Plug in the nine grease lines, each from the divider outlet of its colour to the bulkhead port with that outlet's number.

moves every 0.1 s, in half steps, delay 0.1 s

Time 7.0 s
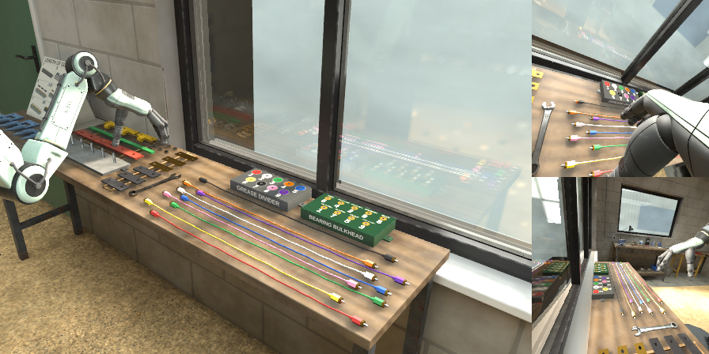C525 R409626582500600500597500526115t519487648i527625649m505626650r484626645e354626512

hold
B501500497
B505500490
B511500480
B517500470
R506502499 B521499461
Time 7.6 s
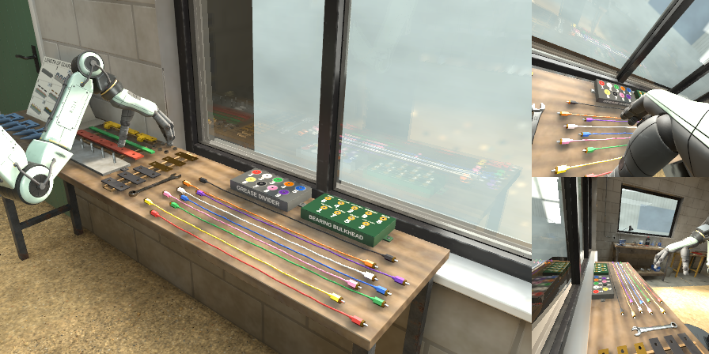C525 R416626579501600500597500522115t519487648i527625649m505626650r484626645e358626511

R504500498 B526499449
B530498445
B532498443
B532498440
B533498438
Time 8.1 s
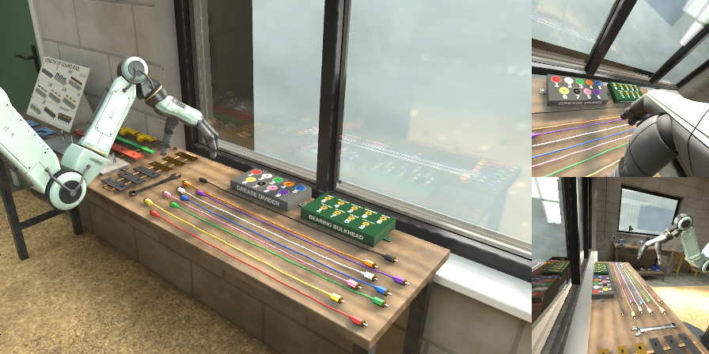C525 R449626562500600500600500505115t519487648i527625649m505626650r484626645e380626505

B533498438
B533498439
B531498442
B529498447
B526499453
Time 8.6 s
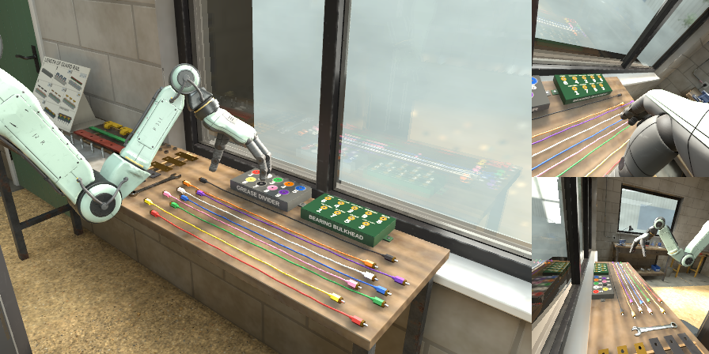C525 R489627528500600500598500479115t519487648i527625649m505626650r484626645e405626492

B523499457
B518499465
B512499476
R499498502 B507499487
B503499497
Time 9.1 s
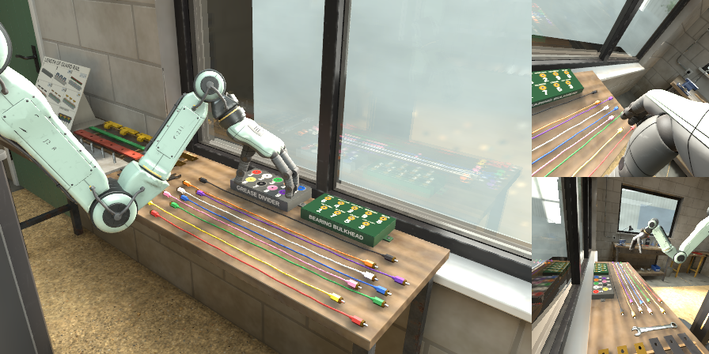C525 R504625507501600500594499467115t519487648i527625649m505626650r484626645e419626481

B505500507
B510500518
B517500528
R502500501 B523500538
R507504500 B529501548
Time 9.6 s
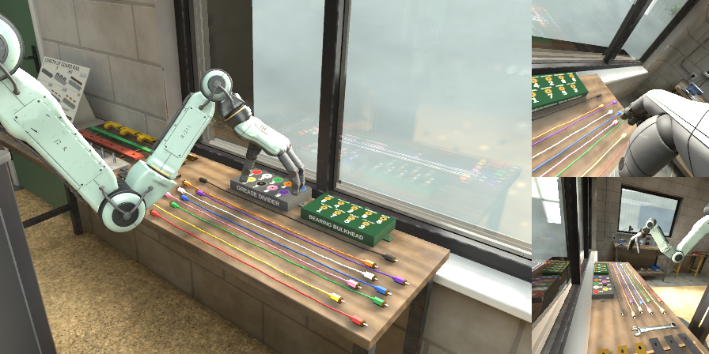C525 R507626513501600500596499472115t519487648i527625649m505626650r484626645e423626481

B533501556
B536502560
B538502563
R499500502 B539502565
B539502564
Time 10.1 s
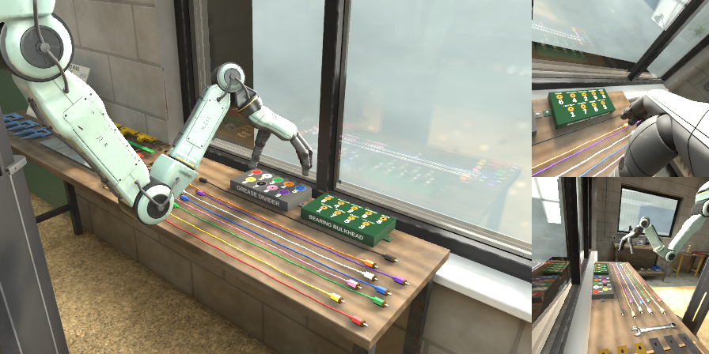C525 R512626538500600500600500493115t519487648i527625649m505626650r484626645e436626489

B538502563
B536502559
B532502554
B528502546
B522501536
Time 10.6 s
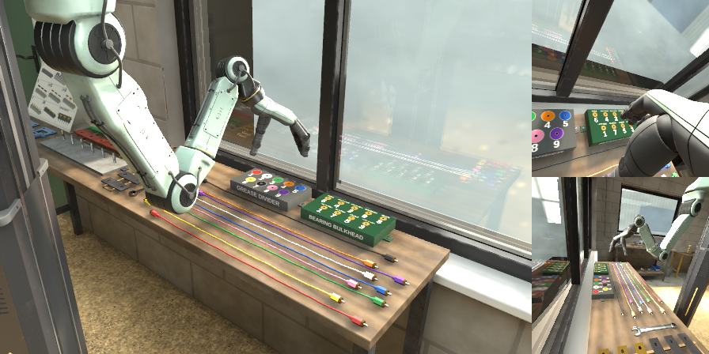C525 R512627565500600500599500515115t519487648i527625649m505626650r484626645e448626500

R500498497 B516501526
B510501516
R500498497
R500500497
hold
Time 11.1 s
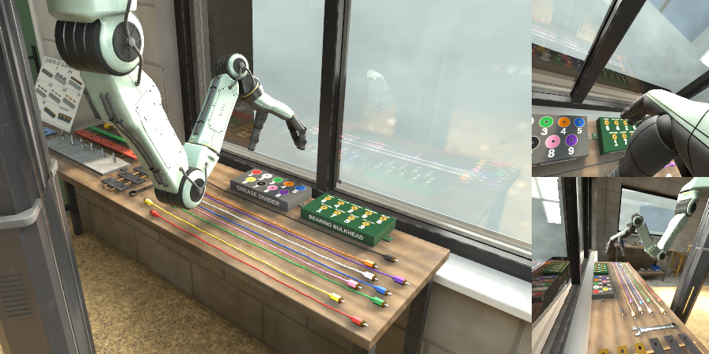C525 R510626573500600500598500522115t519487648i527625649m505626650r484626645e452626505

hold
hold
hold
hold
hold
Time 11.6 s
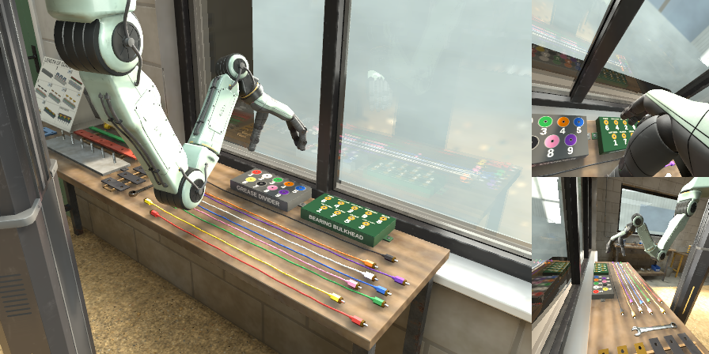C525 R510627573500600500598500521115t519487648i527625649m505626650r484626645e452626505

hold
Ri498500500m500490500r500497500
Ri496500500m500464493r500471500
Ri494500499m501437469r501436480
Ri494500499m502441451r502430450
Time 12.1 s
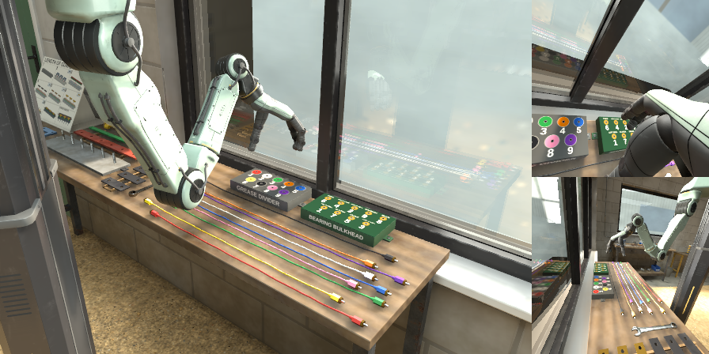C525 R510626573500600500598500521107t519487648i524625649m505601647r484608646e452626505

Rm504465449r503454442
Rr502485456
Rr501498480
Rm500499496r500500492
Rr500500497
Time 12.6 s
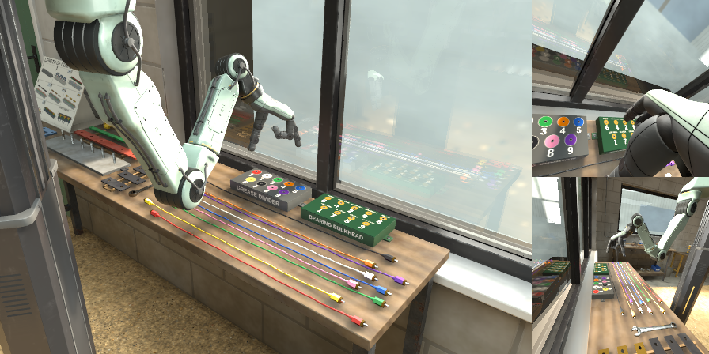C525 R510626573500600500598500521083t520487648i520625648m508553591r487548583e452626505

hold
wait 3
R508506486503510500500t500503501i500490502
R518512471506520502500t500506501i500487502
R528520454509532501500t500509501i500485501
R536526440510542500500t500511500i500488500
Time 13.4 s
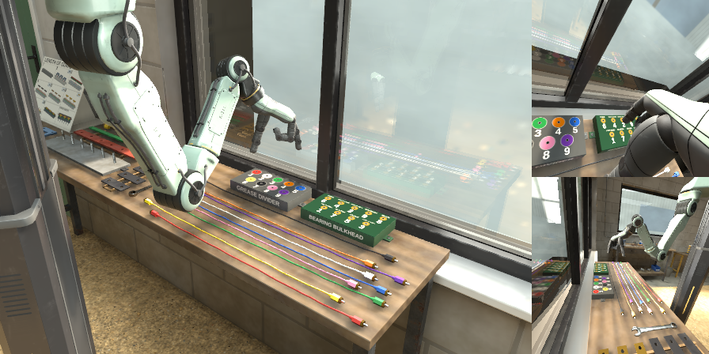C525 R512627571500600501599500516079t520488648i520620649m508552589r487548580e452627503

R546534427512552497500t500511500i500489500
R553540413514560495500t500511500i500490494
R557544405514564495500t500511500i501490488
R557548401510568493500t500510496i502490483
R557552401509568491500t500510490i502491486
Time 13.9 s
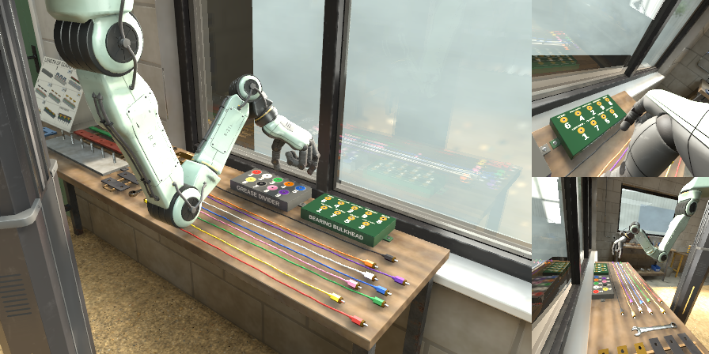C525 R525637549506599514593499464049t520507649i520597644m508552589r487548580e451631491

R557552401506568492500t501510484i502491492
R559552402501568491500t502509484i502490498
R558554404500566490500t502509489i501495500
R555556404499566492500t501510495i500495500
R555556404497566493500t500510499i500495500
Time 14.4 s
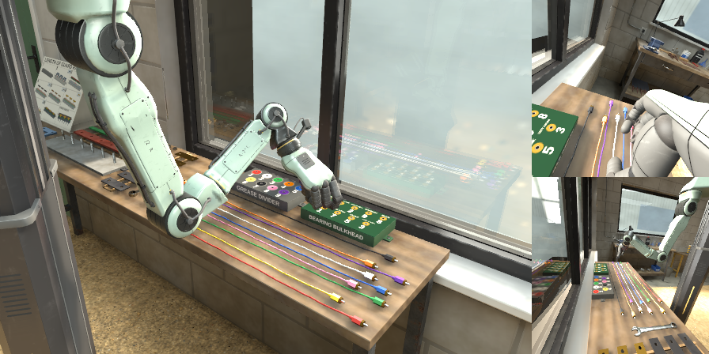C525 R541650525521597512558498419027t522522632i523583631m508552589r487548580e452632485

R555556407496566492500i500496500
R556556410495566494500t500502500
R553554417495562496500t500501500
R547550425495558496500t500501500
R540544438495554496500t500500499i500499499
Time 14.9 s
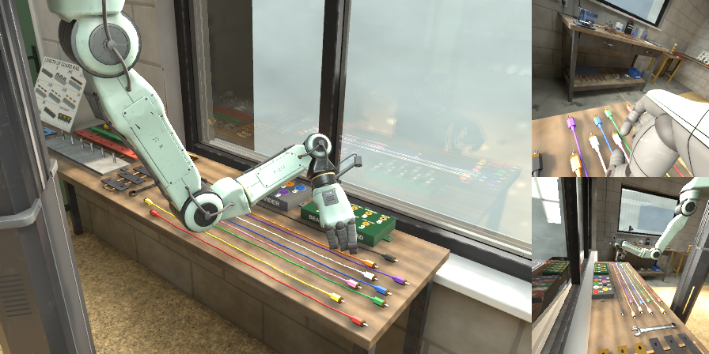C525 R557667496529595492494494400014t522532629i523578631m508552589r487548580e466628486

R535536451495548496500t501504498i501494498m500500499r500500498
R527526466496540495500t500501499i500499499m500501500r500500499
R518518479498530496500t501506498i501496498m500500498r500500498
R507510490500518497500t500500501i500503501m500500501r500500501
R502502497
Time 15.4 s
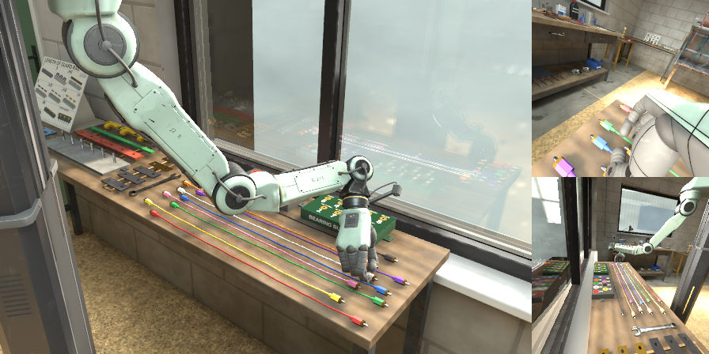C525 R566676483526594478455491411010t522535628i524575629m508552589r487548579e484619489

R500500500500502500500
hold
hold
R503500500
R509504494500498500500
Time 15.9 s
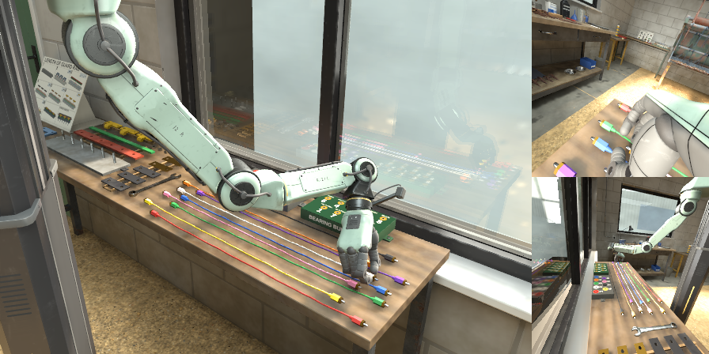C525 R566677482525594476450491414011t522535629i524578630m508552590r487548580e486617490

R515510489
R521518485
R523522485500498500500
R518522489
R509520494
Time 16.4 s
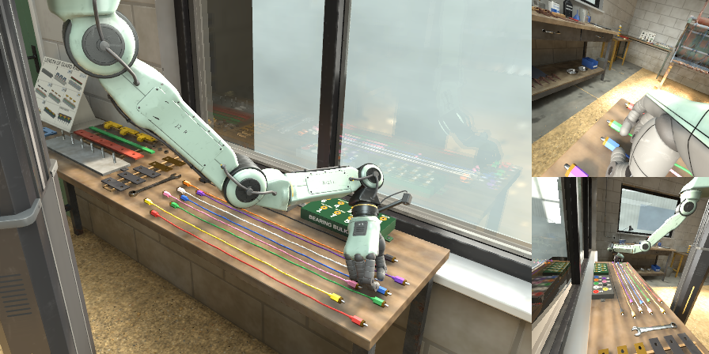C525 R571681479525594476451491413011t522535629i524578630m508552590r487548580e490615489

R504516498
R501510498
R501508498
Ri499500500
hold
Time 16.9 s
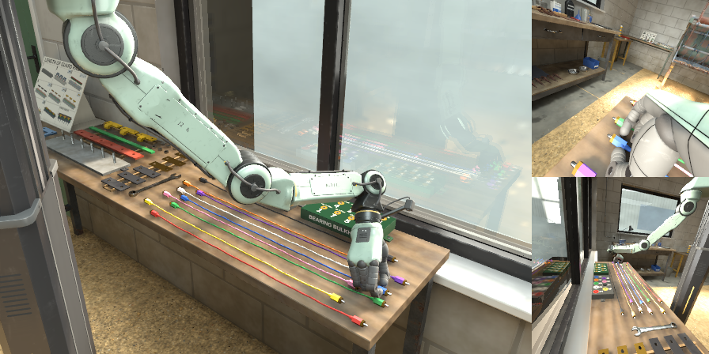C525 R572684479526594476452491413011t522535629i524578630m508552590r487548580e492613490

Ri499500501
Rt500502500i500499501
Rt500505500i500496501
hold
Ri501495500
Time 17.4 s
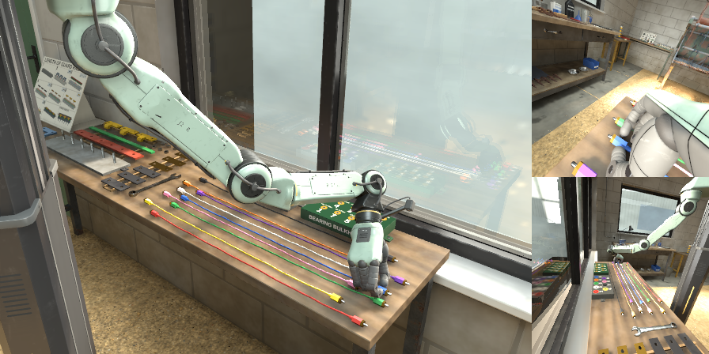C525 R572684478526593475452490413008t522538629i523576631m508552590r487548580e492613490

Ri501495500
Rt500501500i501495500
Rt500501500i500496501
Rt500503500i500496501
Rt500500499i499500500
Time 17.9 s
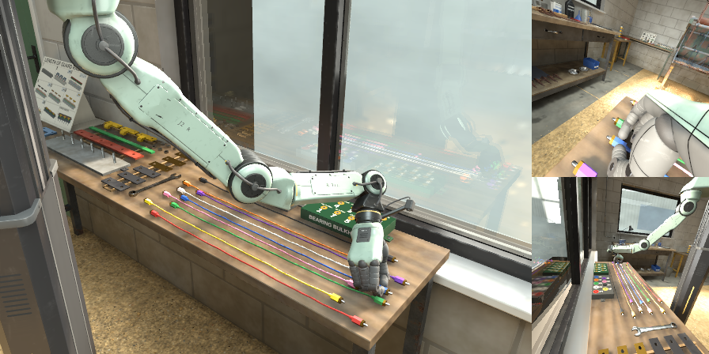C525 R572684479526593475452490413002t522540629i525569630m508552590r487548580e492613490

Rt500503497i500498498m500500498r500500498
Rt501506496i501496497m500500496r500500496
Rt501507497
Rt501509497i501495498m500500496r500500496
R498502499m500500496r500500497
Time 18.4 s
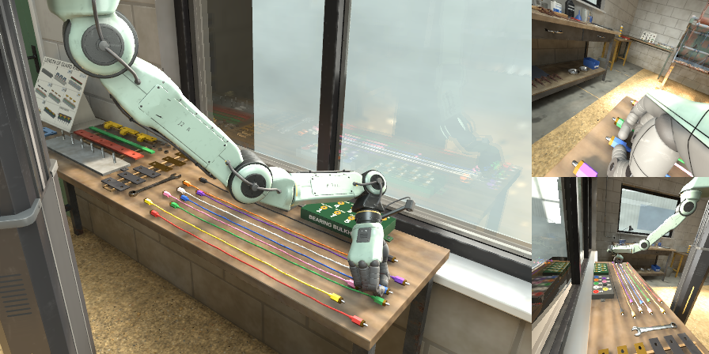C525 R572684479526594476452491413002t522539628i525568629m508552586r487549576e492613490

R498500499m500500496r500500497
R498494499m500500496r500501497
R498484499
R500474500t500505497i500496498m500500496r500501497
R500472500t500503498i500498499r500501497
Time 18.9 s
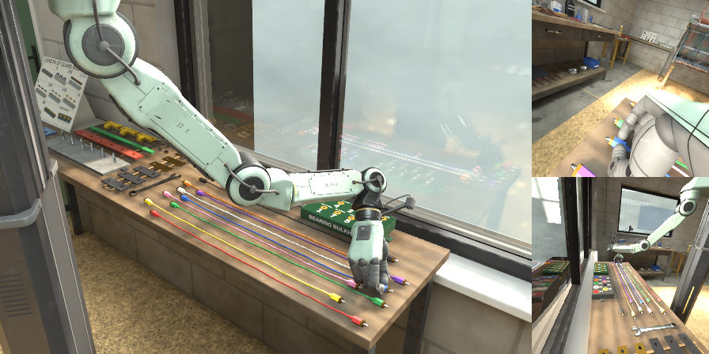C525 R572682479526594476452491413001t522541629i525569630m508552580r487549572e491614489

R500482500m500501498
Rr500501499
hold
hold
R500486503499488502500i501496499m500500501r500500501
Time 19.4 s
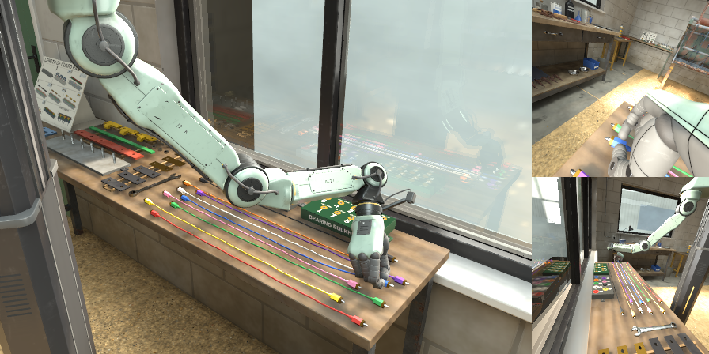C525 R572679479526594476452491413002t522541628i524569630m508553578r487551569e490615489

R499470509496474505500t501507497i501493497
R493460517495460506500t501509496i502492496m500501500r500501500
R489454529496450512500t501511495i502490494m500500499r500501499
R479454542497442518500t501513494i502488493m500500498r500501498
R474454553495436521500t502516492i503485491
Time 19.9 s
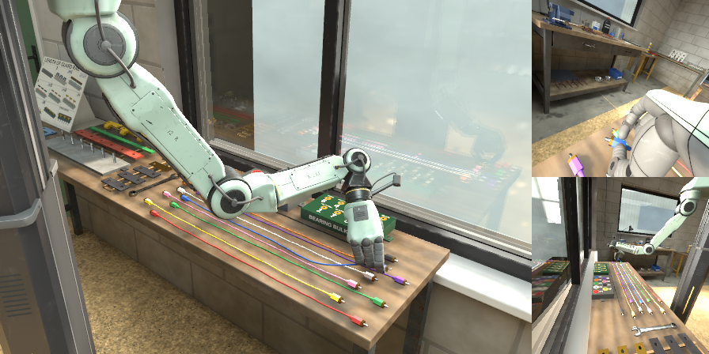C525 R571670483526595481479487403002t522541629i525569631m508554578r486552569e481621488

R468458561491432526500t502518491i503483490
R463462572490430530500t503520489i504482488
R461468581488430531500m500501499
R460472585485432531500t503521488i503481488
R458476588479432529500
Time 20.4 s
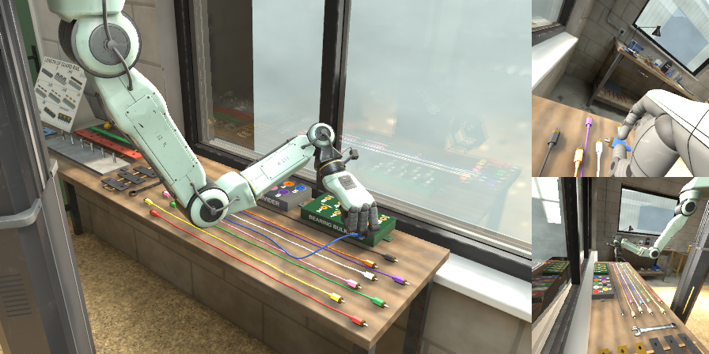C525 R560658503509598485551483416001t522541629i525568630m508554576r486552568e467627488

R457478590476432527500
R456482594472432524500
R457486597469432522500t503523486i503483490
R456488599465432517500t503524485i503485493
R456490601465434511500
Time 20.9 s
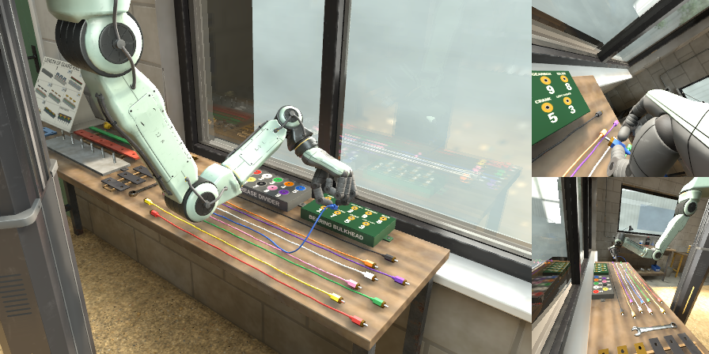C525 R548653528503592461594484470001t523539631i526564627m508554575r486552568e461628495

R456494604464434506500
R458494605464432501500
R460498607465432497500i502487494
R461502608467432491500
R464504607468432486500t502525483
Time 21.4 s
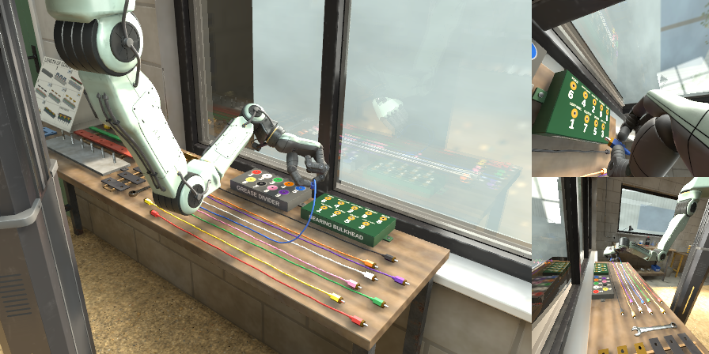C525 R537650557534574442592487537001t523539632i526564628m508554575r486552568e452628501

R465508606469432482500
R469514604472430477500
R474522600474430474500i500488495
R483528589479436475500t504526484i501485493
R490534575482440474500t503516492i501486493
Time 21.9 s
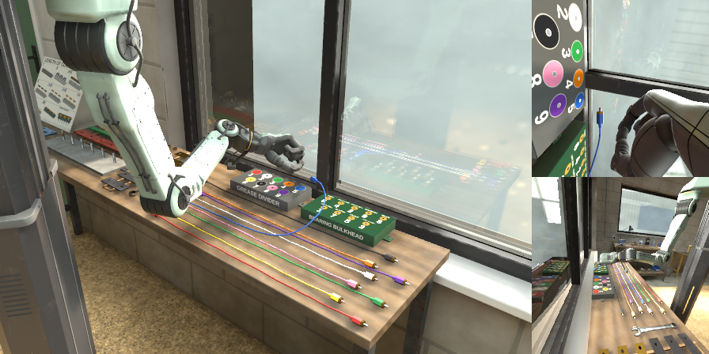C525 R531652586580546461548492588000t522548626i527561627m508554575r486552568e444629500

R503538554485450477500
R507530527492470487500t503517491i502485492
Rt504518490i503485491
Rt504519489i503484490
Ri503485490
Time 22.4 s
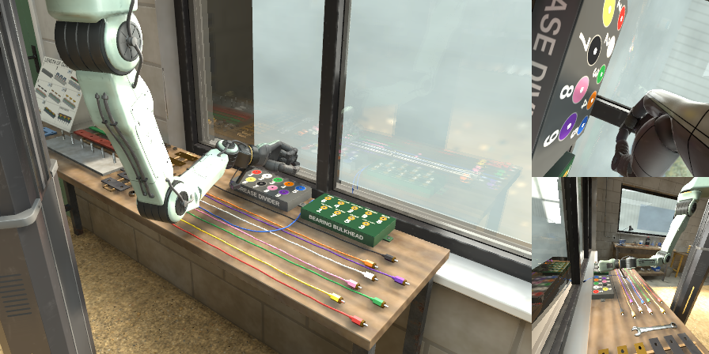C525 R531658597593531483519496598000t521548628i526560629m508554575r486552568e443631496

R500500500500500500500t504514492i503490493m500501497r500501497 B500500500
Rt503509495i502494496
Rt502504497i501498498m500501497
Rt501500499i500501501m500501497r500501498
R492496494502506504500t501498499i499504501m500499500r499500500
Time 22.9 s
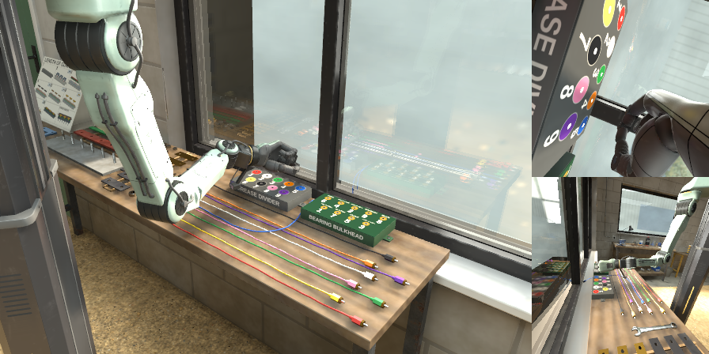C525 R531658597593531483519496598000t521548628i527561628m508556572r487552565e443631496

R479492488506514509500t500492500i499511502m500499506r500498506
R472490480511522515500t500488500i499517502m500495513r500496512
R473490473514530522500t500488501i498515501m500498515r500498509
R476490468516538526500t500493501i498508501m500499511r500499507
R480492463520546530500i498502500m500501506r500499505
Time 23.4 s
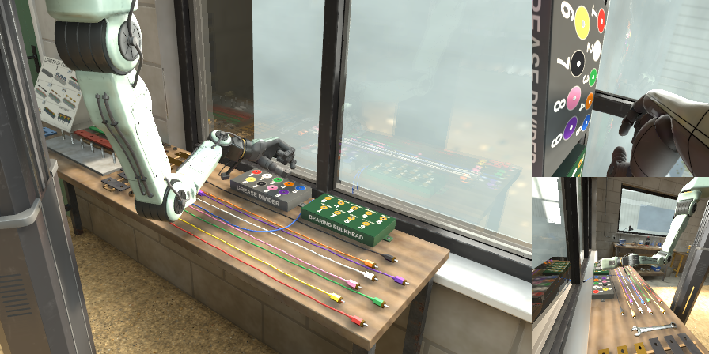C525 R525656591583546469538491592011t522535628i525578631m508552585r486549575e442631497

R486496458525552533500t501500500i499499500
R492496453531560535500
R499502450534564535500t500501500
R504504451539564531500i500499500
R506510450543564526500t500501500
